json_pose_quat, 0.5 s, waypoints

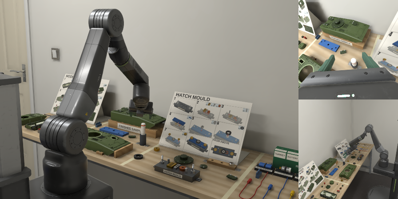R 635 181 161, 56 51 -65, 61 -79 -9, 88. Base. Camera -489 -840 593, 74 64 -22, 66 -75 2
{"arm": {"position": [0.635, 0.181, 0.161], "rotation": [0.173, -0.866, -0.277, -0.379], "gripper": 0.088}, "base": [0.000, 0.000, 0.000]}

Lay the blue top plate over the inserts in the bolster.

{"arm": {"position": [0.656, 0.308, 0.129], "rotation": [0.216, -0.758, -0.541, -0.293]}}
